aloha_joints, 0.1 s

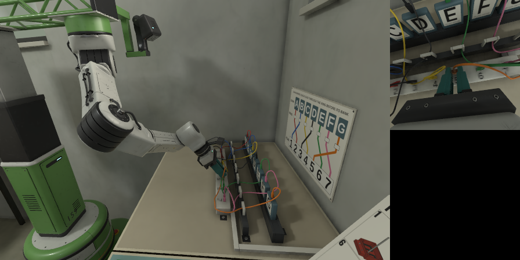R joints 65 72 -137 121 7 -60 -83, 784 -32 67, 57 0 -82, -5 -100 -3, 14. Torso joints 501. Base. Camera 752 -680 514, -10 93 -36, 99 9 -6
[1.129, 1.262, -2.389, 2.108, 0.122, -1.050, -1.447, 0.15, 0.501, 0.000, 0.000, 0.000]

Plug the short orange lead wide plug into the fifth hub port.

[1.138, 1.234, -2.419, 2.098, 0.031, -1.077, -1.436, 0.07, 0.500, 0.000, 0.000, 0.000]
